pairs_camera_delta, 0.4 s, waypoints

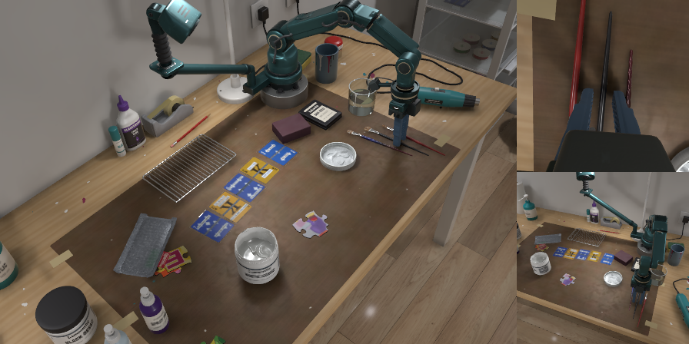R 385 -91 1342, 12 73 68, -64 58 -51, 21. Camera 938, -7 -70 -71

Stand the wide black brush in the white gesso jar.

position x=+0 y=+4 z=+4
